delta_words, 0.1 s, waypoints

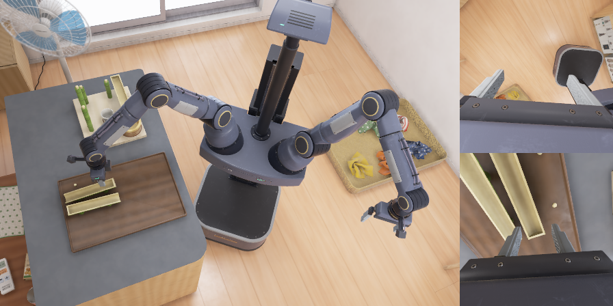R -341 1403 668, 0 100 0, -12 0 99, 52. L 688 1235 460, 0 100 0, -96 0 28, 110. Camera 1509, 10 86 50, 99 -12 0

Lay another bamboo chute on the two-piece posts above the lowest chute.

R left 4 down 12 near 67 ccw 12 L away 1 tipaway 0
